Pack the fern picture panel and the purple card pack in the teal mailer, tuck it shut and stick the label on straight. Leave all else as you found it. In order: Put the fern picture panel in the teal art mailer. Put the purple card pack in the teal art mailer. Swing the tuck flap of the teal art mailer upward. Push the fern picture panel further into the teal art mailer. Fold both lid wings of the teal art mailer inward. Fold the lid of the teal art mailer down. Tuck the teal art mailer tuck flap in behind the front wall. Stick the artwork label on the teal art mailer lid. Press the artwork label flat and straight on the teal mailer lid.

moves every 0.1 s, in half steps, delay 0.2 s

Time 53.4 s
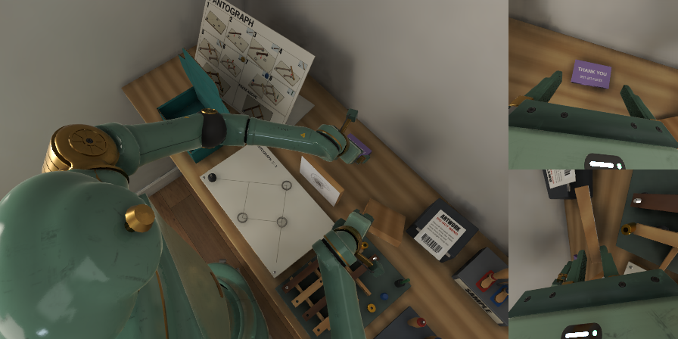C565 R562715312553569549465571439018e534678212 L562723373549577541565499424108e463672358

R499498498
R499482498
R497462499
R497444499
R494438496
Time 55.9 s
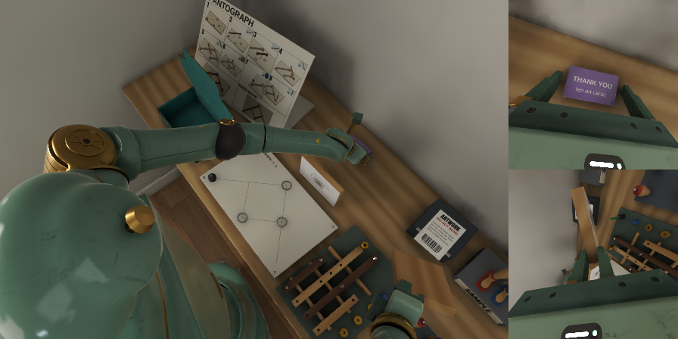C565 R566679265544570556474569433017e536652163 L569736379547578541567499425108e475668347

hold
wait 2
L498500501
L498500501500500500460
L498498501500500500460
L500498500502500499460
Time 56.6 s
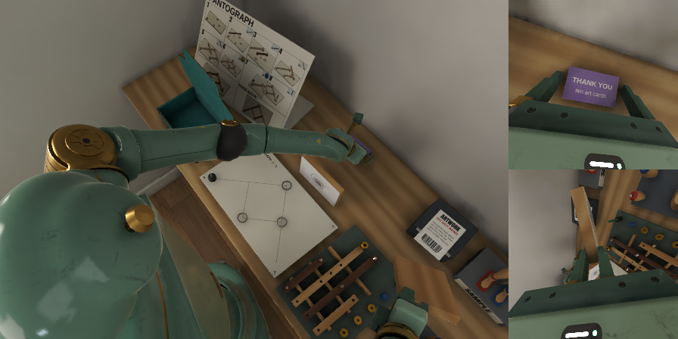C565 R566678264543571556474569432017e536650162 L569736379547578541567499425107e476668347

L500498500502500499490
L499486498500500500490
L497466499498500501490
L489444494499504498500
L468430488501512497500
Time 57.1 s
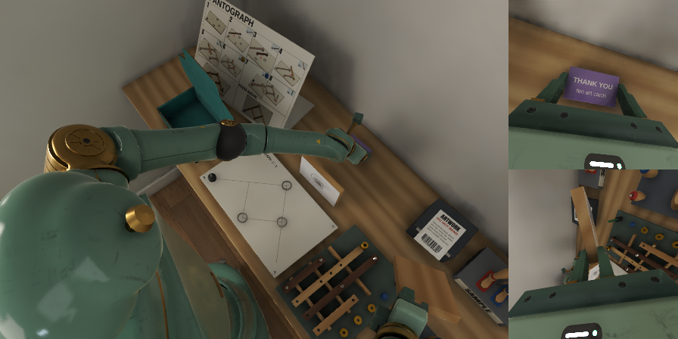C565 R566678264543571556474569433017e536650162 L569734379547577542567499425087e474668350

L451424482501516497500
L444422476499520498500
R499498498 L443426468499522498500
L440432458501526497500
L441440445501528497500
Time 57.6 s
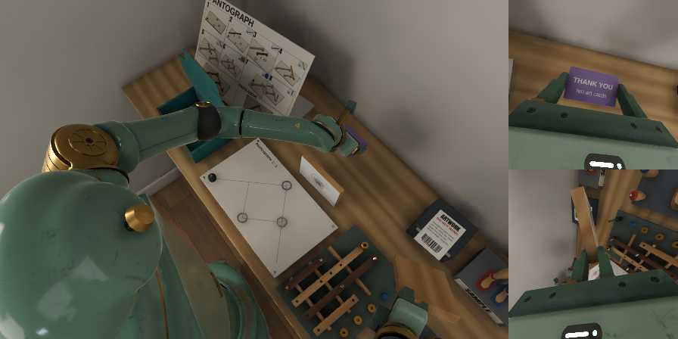C565 R566678264543571556474569433017e536650162 L558714375555576536556498417087e454670367

L444450433501532497500
L447462423501534497500
L452470419500534496500
L453474416500534496500
L453476416500534496500
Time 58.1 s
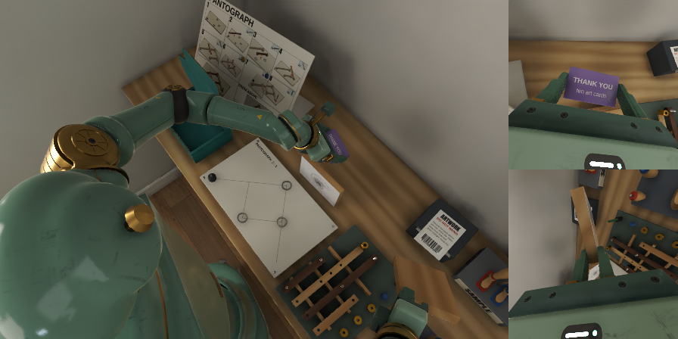C565 R566678264543571556474569433017e536650162 L543700358565573520531499405087e439668376

L459480426501530497500
L468484442501524497500
L480490465499514498500
L491496484
L498498496500502500500
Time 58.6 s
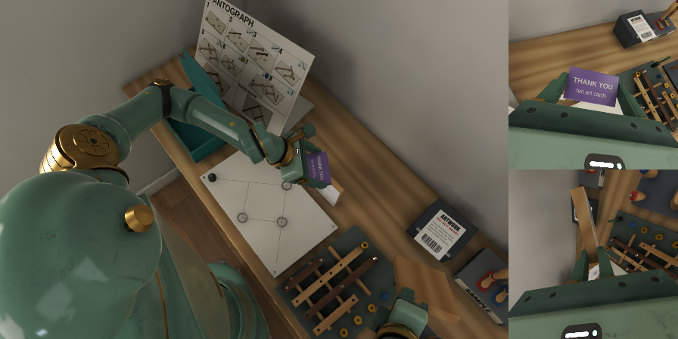C565 R566678264543571556474569433017e536650162 L532694339571570503505500400087e433667378

hold
hold
L499498498e496516491
Le493542473
Le491558458
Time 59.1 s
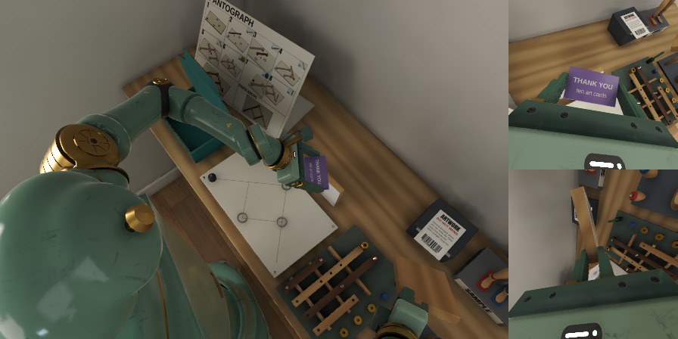C565 R566678264543571556474569432017e536650162 L532694338571570502504500400087e433668377

L499500498e489562450
Le492562442
Le495562434
L502500499502500499500e499560426
Le501552428
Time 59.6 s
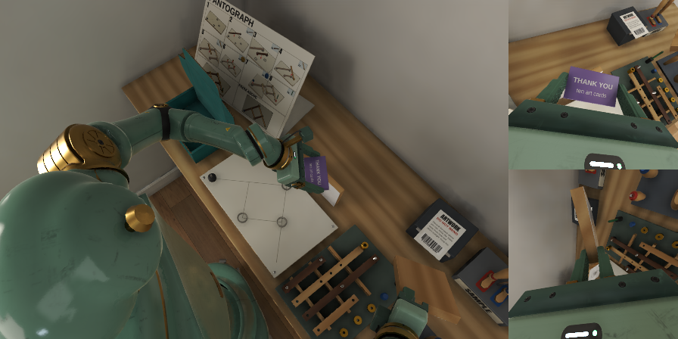C565 R566678264543571556474569432017e536650162 L532694338571570502503499400087e431684363

Le502532454
hold
hold
L499498498
B496503503
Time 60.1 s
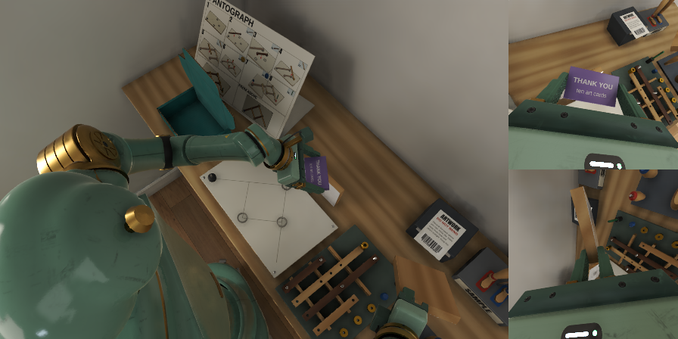C565 R566678264543571556474569432017e536650162 L532694338571570503504500400087e431691353

B488508509
B480513517
L492496501 B472518523
B465522528
B460525532
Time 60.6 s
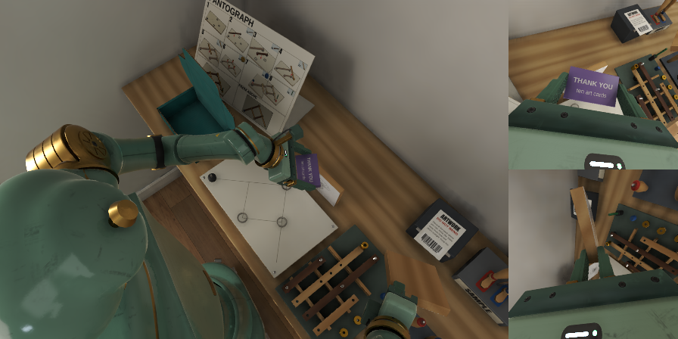C565 R558678269541571558477569432017e530650167 L521694342571570505507500400087e416691353

B458527534
B458527534
B460525532
B466522528
B472518522
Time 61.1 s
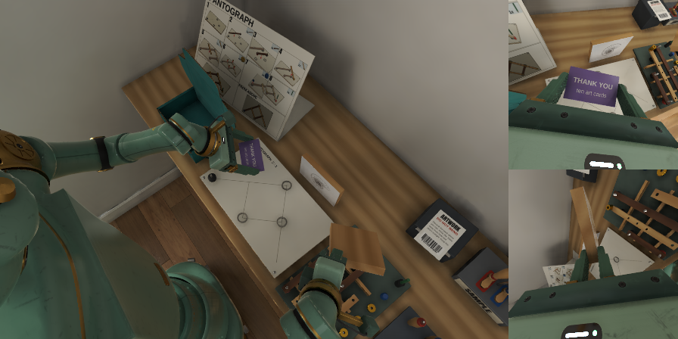C565 R528678286534571562486569429017e514650181 L482694353570570514520500402087e377691351

B480513515
B490507508
B497505505
B498510507
B496519513
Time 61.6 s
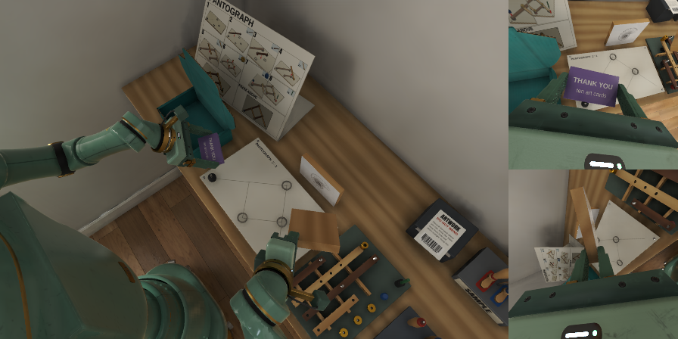C565 R513678292530571564490569428017e506650187 L463694357569570518526500403087e361691349

B495529519
B493537524
B492542528
B491545530
B491547531
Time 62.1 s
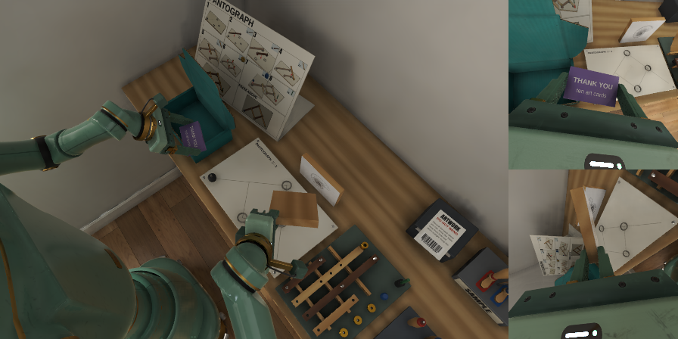C565 R498678310525571566495569428017e497650206 L444694371567570523532500405087e340691357

B491547531
B491544529
B492538525
B494530520
L503498497500500500500 B496522514
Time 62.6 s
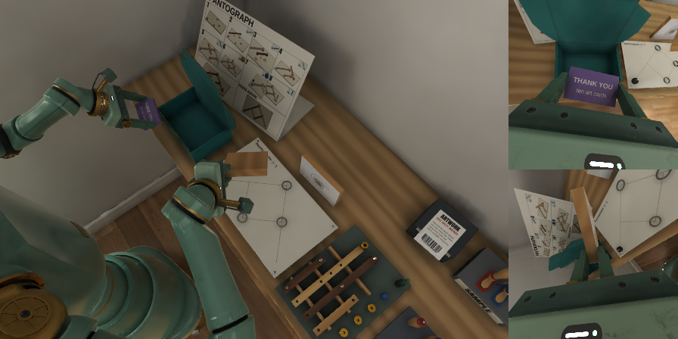C565 R470678337518571568503569428017e482650233 L410694392565570530543500410087e309691366

B498512508
hold
hold
hold
hold
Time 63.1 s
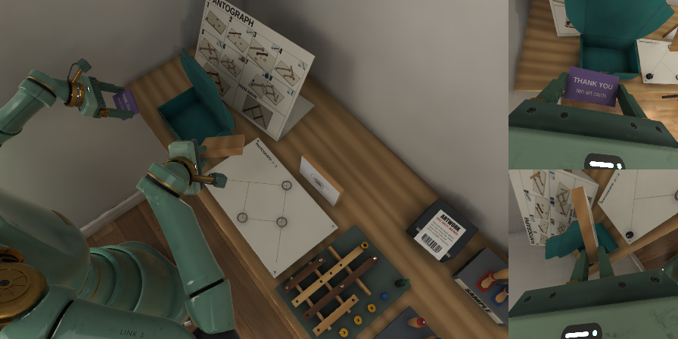C565 R461678345515571569506569428017e478650240 L398694397564570532546499411087e301691367

hold
R485506520502492499500
R470512541502484499500
R456518565503478501500
R445522579503472501500
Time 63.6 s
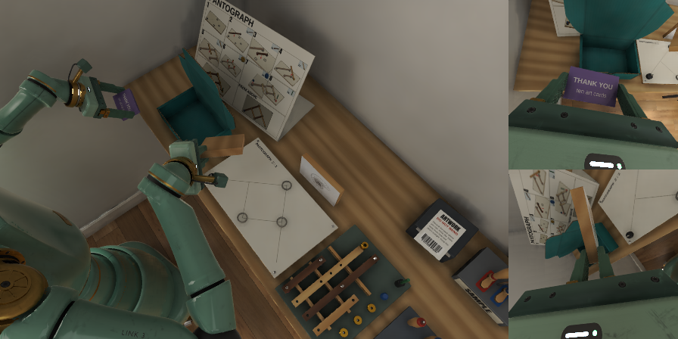C565 R459680348512570570509569429017e478653244 L399694397563570533546500411087e301691367

R441526585503468501500
R439526585504468500500
R439526585504468500500
R439526585504468500500
R443528584504470500500
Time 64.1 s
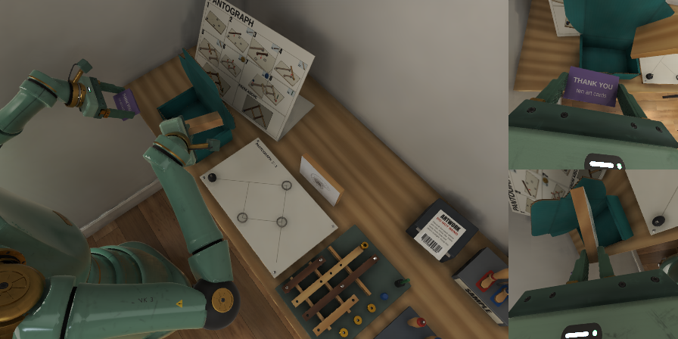C565 R444687370491569572528571435017e473663267 L399694397563570533546500411087e301691367

R450534581502474499500
R470548566501484497500
R487562549499492498500
R496570530499498498500
R499568518498500496500
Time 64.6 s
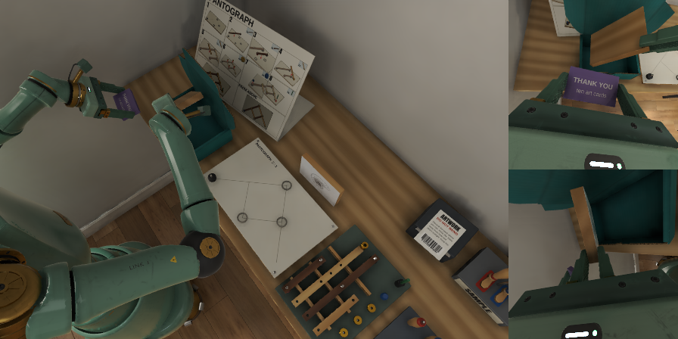C565 R432698392475569568542571443017e464667285 L399694397563570533546499411087e301691367

R498556510497502497500
R496538506497502499510
R499520503499500498506
hold
hold
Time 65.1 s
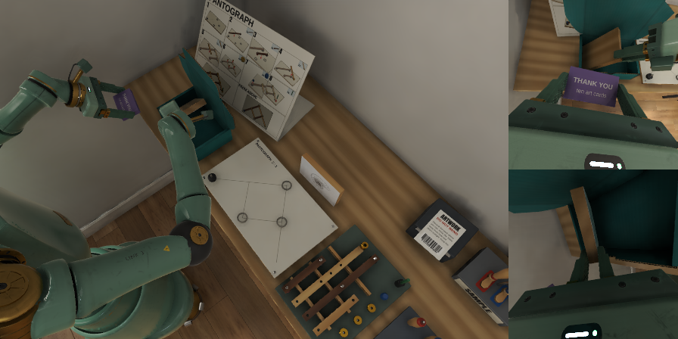C565 R431713396476571566543569441027e458671289 L399694397563570533546499411087e301691367

R499500498497500499526
R501510497491500493500
R503520497483500486534
R501530497477500482500
R501536497473500479515
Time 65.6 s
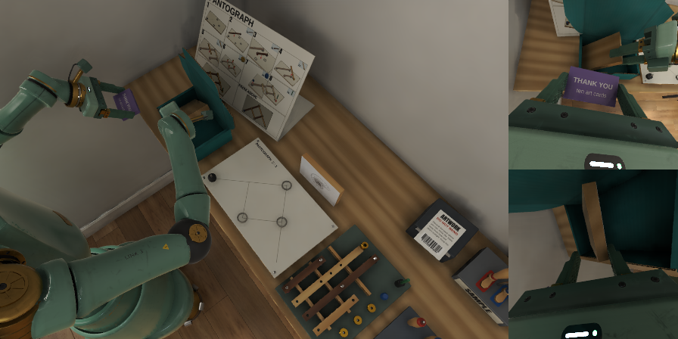C565 R432715396479575562546564438064e458670291 L399694397563570533546499411087e301691367

R501540497473500479500
R499540498474500481504
R499538498480500485500
R503532497485500487500
R503530492487500490500
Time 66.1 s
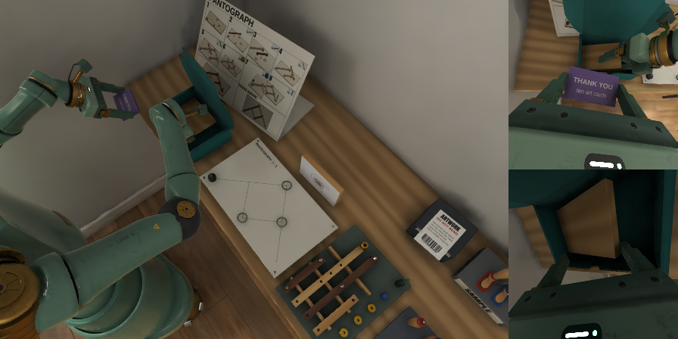C565 R432726395494591542555538426094e450667303 L399694397563570533546499411087e301691367

R505524491488502492500
R507510491491502493500
R508492488496500495500
R510464487
R508438488503500501491
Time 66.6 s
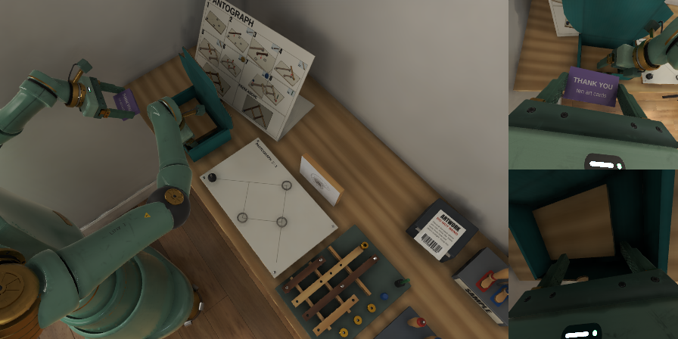C565 R433732393502595532557525422094e447666305 L399694397563570533546499411087e301691367

R510418487508500508500
R513408484515500513496
R517408479522506516500
R518412477526514519500 L502500499
R519434479523526518500 L506502499500498500500
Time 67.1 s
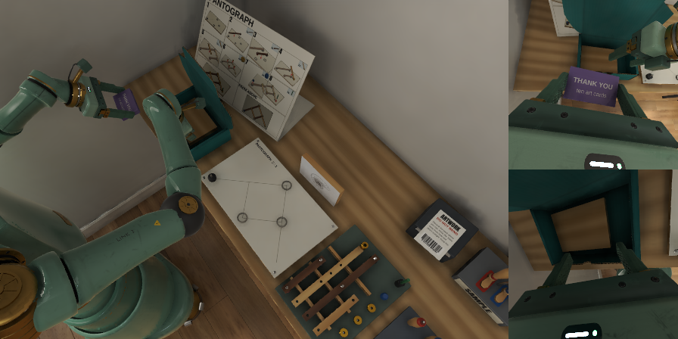C565 R436712389497592540555535424081e460662296 L399694397564570532546499411087e301691367

R518460481521536517500 L513502501501496502500
R516476482519542518500 L524506505499494503500
R518478481518544516500 L532510508499492503500
R518480481516544517500e499526463 L543512508497490503500
R518482481516544517500e496528467 L552514510497488503500
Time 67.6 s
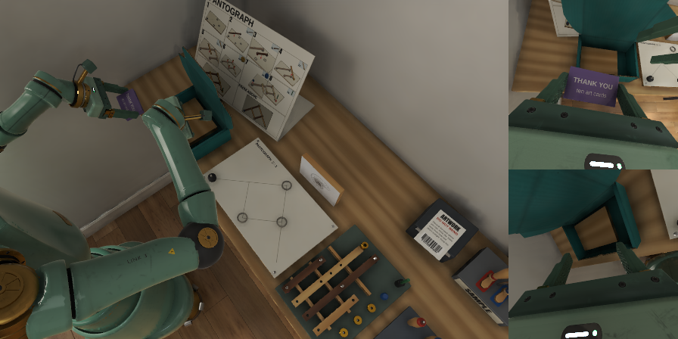C565 R441699384499580559524558422081e467664282 L403695398561571534549499413087e307692367

R520482480517544514500 L558514512497488503500
R518482481517544514500 L557516510497488503500
R518482481518544516500 L557516510498486505500
R519482479517544514500 L557516510500486504500
R521482478517544514500 L552514510499488503500
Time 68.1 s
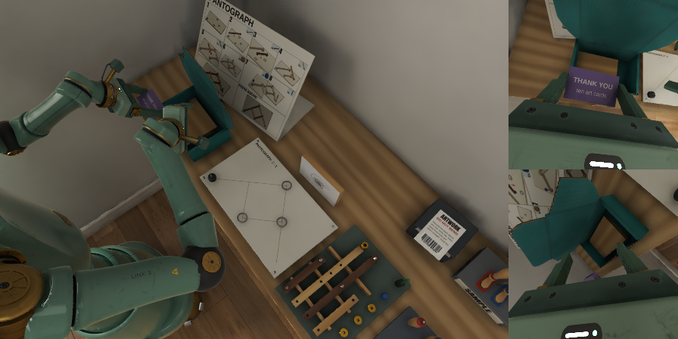C565 R447694378515571569482571432081e465671274 L418700401554575538559499419087e326690366

R517482479515544515503 L547512508497490503500
R514484483515538513500 L535510506499492503500
R513488485511530510500 L524506505500494500500
R507492491506518504500 L513502501
L504498500500498500500
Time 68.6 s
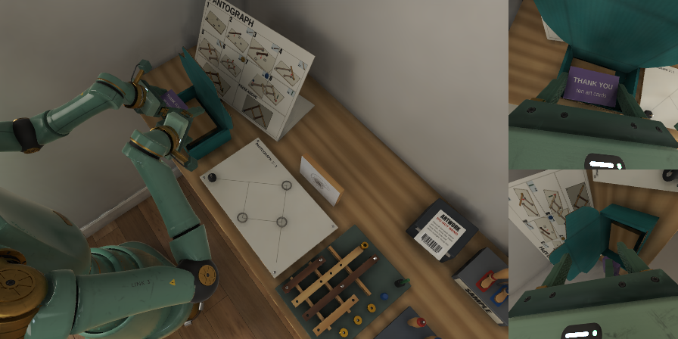C565 R452689373533563570449574457084e461678271 L431704403547577542566500425087e338686365

R500500500500500500500 L498500501
R500500500
hold
hold
hold
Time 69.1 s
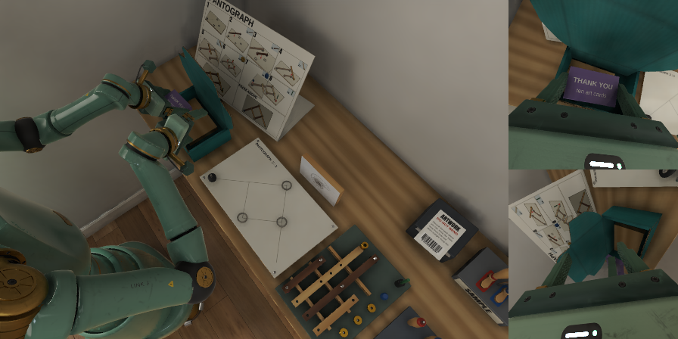C565 R452689372535563570446574460084e460678271 L432704404547577543568500426087e339686365

R497498499
L498498501
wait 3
L515520500500502500500e508498494
L532544504
R500500500 L541562504500502500500
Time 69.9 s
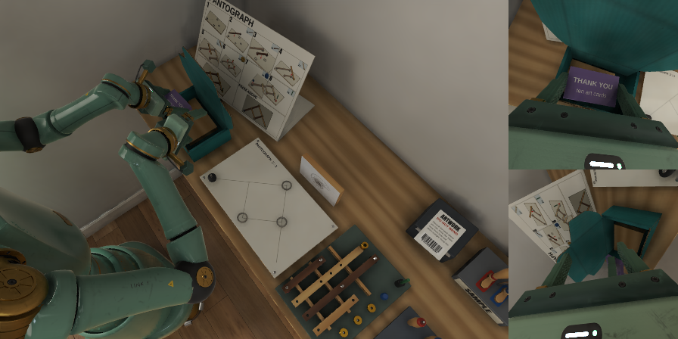C565 R452689372535563570446574460084e460678271 L432704404547577543567500426087e339686365

L540572502
L525574502501502497500
L511568500
L502554499
L499538498500502500519
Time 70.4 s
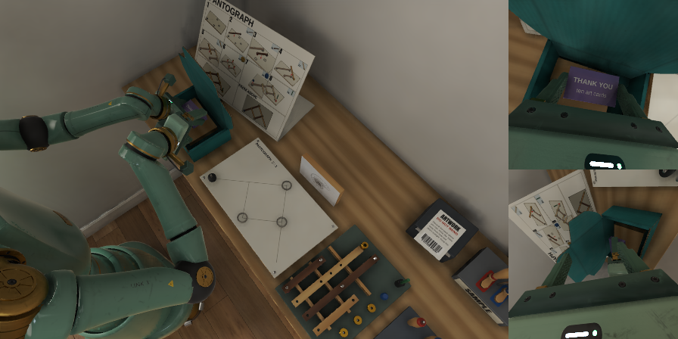C565 R452689372535563570446574460084e460678271 L441723405547577542566500425087e344683364

L499520498
hold
hold
L499494498
L494472496
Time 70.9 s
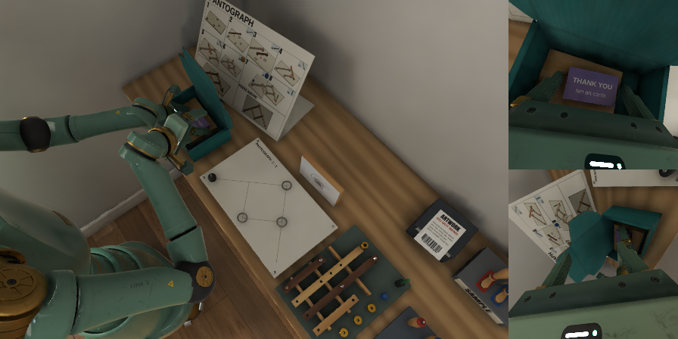C565 R452689372535563570446574460084e460678271 L441730405548577542565500424106e344684364

L491448495499498498493
R498498501 L486432497491494495500
L480428504482488493488e494504501
R499496503498500501500 L478450514474480490500
R500494504499500503500 L479476522466474487487
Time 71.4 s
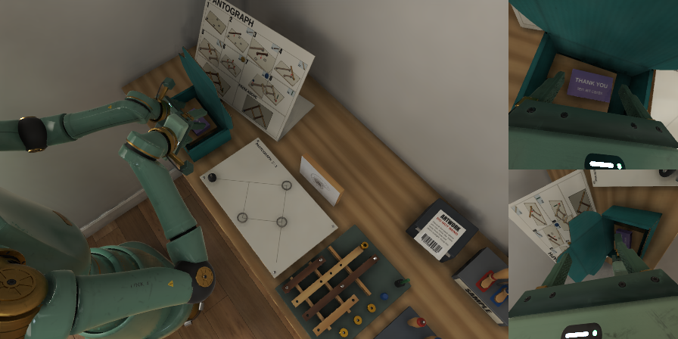C565 R452689372535563570446574460084e460678271 L439718404549578540568495427088e341685365

R500490509498500505500 L479486527463472485500
R498486512498498505500 L479488527461472484487
R498482516497498508500 L481488526462474484500
R500478520496500511500 L481488526462474484487
R501476522494498511500 L479488527463472485500
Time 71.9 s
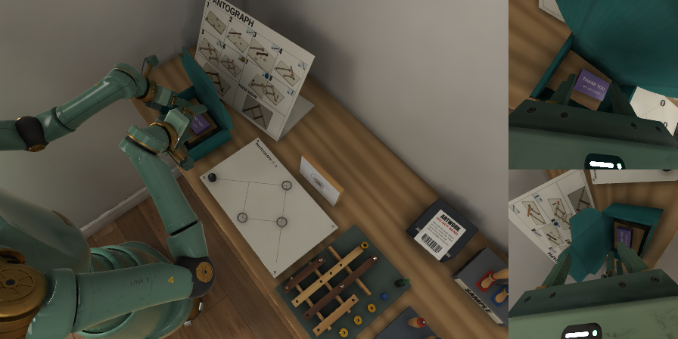C565 R452686375532565569444571459084e460676275 L433712411552582524580464452061e340684366

R499470527495498513500 L480488528463472485487
R499470529495498513500 L482488528462474484500
R500468530494498516500 L481488526462474484487
R499468529494498516500 L481488526463472485500
R499468529495498513500 L482486528463472485478e501494506
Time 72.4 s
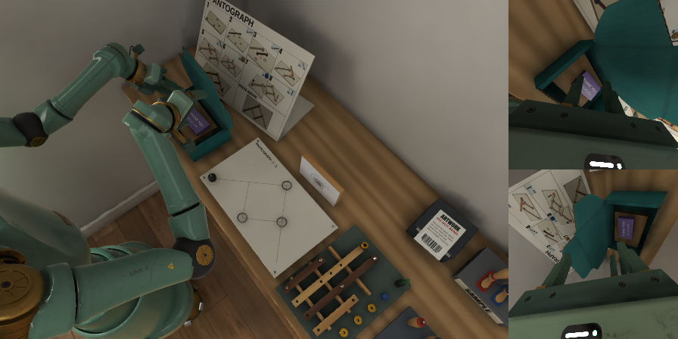C565 R452679382523572565436562454084e461671286 L428709418560579509580440491023e339683369

R504472529495498513500 L482486528462474484500e501494508
R506478528496498511500 L482488528462474484500
R509492526497500508500 L483504525466476487500
R512500523 L485524522473480488500
R512506519 L490542513484488494500
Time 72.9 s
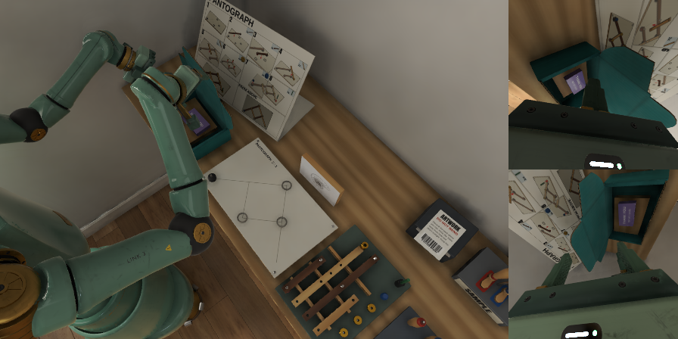C565 R453672390512578562430551450084e460664295 L422706426571571498567434533000e339681371

R512506512 L495550504
L497532499
hold
R499498498
hold
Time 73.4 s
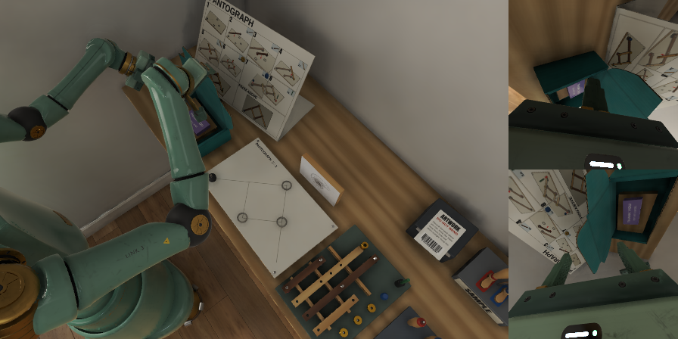C565 R456674394512578561429550450084e459663296 L421716428574567496562435545000e338682371

R499502503500500500497 L502502499
R499518513501500497500 L509514492
R500536526503500497500 L514526483499500498500
R500542530503500497500 L510530487
R499538527503498497460 L502526495
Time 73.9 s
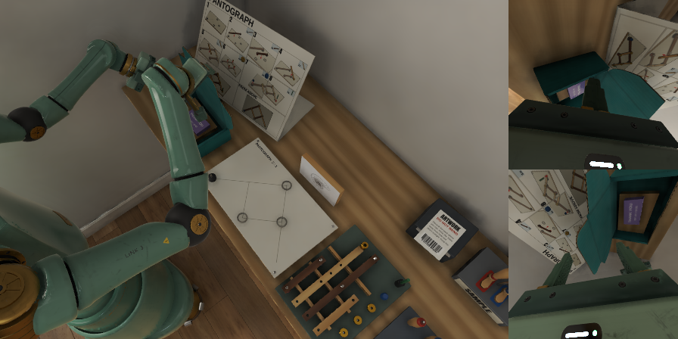C565 R456677396513578562430551450081e457664297 L422718427574567496562435544000e338682370

R497522514503498497460 L499514498
R498508505502500499460
R501502502500500500460
L497510499
hold
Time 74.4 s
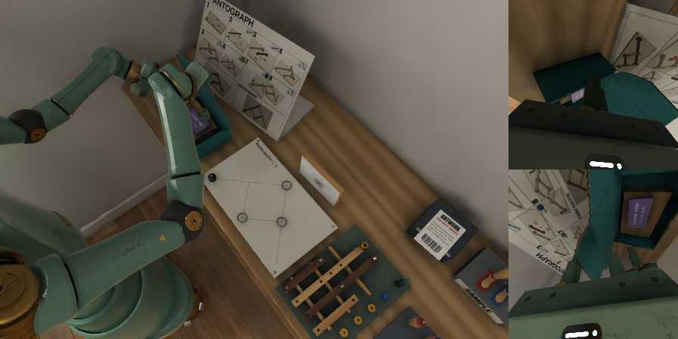C565 R456683401514576563431553451024e455666298 L423721426575566496561434545000e339682370

R502498499503502497500
R499500498510502487500
R497504497517500475500
R494508496525500463500
R493510494531500456500
